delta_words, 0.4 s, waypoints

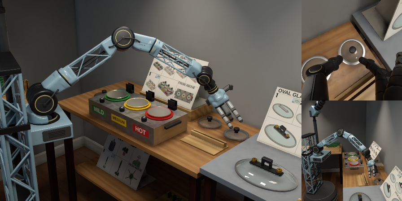R 426 946 2020, 52 85 5, 17 -5 -98, 47, tips 0 -38 176, 30 124 157, 0 31 178, -30 124 158. Base. Camera 1066, 0 39 92, 100 0 0

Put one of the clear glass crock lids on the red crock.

R right 26 down 25 near 3 cw 1 close 1t500502499i500501499m500502499r500501499 B501500500
